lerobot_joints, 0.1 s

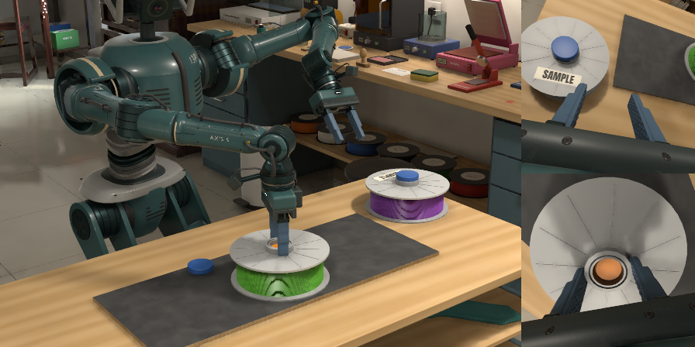R joints 95 18 -104 44 102 -85 151, 630 -198 947, 0 0 -100, -81 58 0, 57. L joints 126 66 -124 128 -113 51 60, 483 225 1034, 64 -20 -74, -22 -97 8, 56. Torso joints 381. Base. Camera 1687 -1369 1679, -64 68 -35, 73 68 -3
{"right_j1.pos": 95.0, "right_j2.pos": 17.8, "right_j3.pos": -103.8, "right_j4.pos": 43.8, "right_j5.pos": 101.9, "right_j6.pos": -85.0, "right_j7.pos": 150.6, "right_grip.pos": 52, "left_j1.pos": 125.6, "left_j2.pos": 66.2, "left_j3.pos": -123.6, "left_j4.pos": 128.1, "left_j5.pos": -112.8, "left_j6.pos": 51.3, "left_j7.pos": 60.1, "left_grip.pos": 51, "t1.pos": 380.9, "forward.pos": 0.0, "left.pos": 0.0, "turn_left.pos": 0.0}

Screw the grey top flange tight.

{"right_j1.pos": 94.8, "right_j2.pos": 17.8, "right_j3.pos": -103.4, "right_j4.pos": 43.7, "right_j5.pos": 101.6, "right_j6.pos": -85.2, "right_j7.pos": 162.7, "right_grip.pos": 62, "left_j1.pos": 125.6, "left_j2.pos": 66.2, "left_j3.pos": -123.6, "left_j4.pos": 128.1, "left_j5.pos": -112.9, "left_j6.pos": 51.2, "left_j7.pos": 60.1, "left_grip.pos": 51, "t1.pos": 381.3, "forward.pos": -0.1, "left.pos": -0.1, "turn_left.pos": 0.0}
